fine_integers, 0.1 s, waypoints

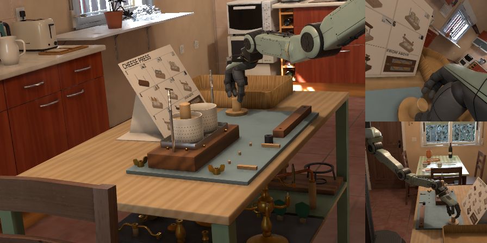R 700 -585 83, 9 -11 -99, 63 -76 14, 45, tips 19 24 148, 30 88 150, 8 88 149, -13 48 80. Base. Camera 87 1520 574, 36 -90 -25, -93 -35 -8
70012,-58525,8334,28318,10213,711,4479,1922,2416,14850,3037,8805,15007,801,8805,14932,-1349,4843,7968,0,0,0

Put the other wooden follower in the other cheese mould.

70098,-58520,6671,28304,10250,696,4404,1926,2518,14850,3126,8735,15003,798,8807,14928,-1347,4842,7977,1,0,-10
